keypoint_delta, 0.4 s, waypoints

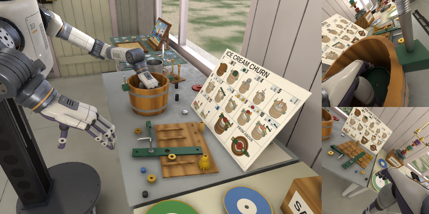R -181 353 402, 0 100 0, 98 0 18, 96, tips 15 -12 123, 21 106 124, 4 106 125, -13 107 122, -28 104 102. L -63 535 907, -4 100 -5, -74 1 68, 96, tips 15 16 121, 21 -108 123, 4 -107 125, -12 -104 122, -28 -100 105. Base. Camera 1341, 0 53 85, 100 0 0

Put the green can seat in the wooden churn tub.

R500500500 L500502500504501496497501503t499500500i500499500m500500501r500500501l500500500 B500500500
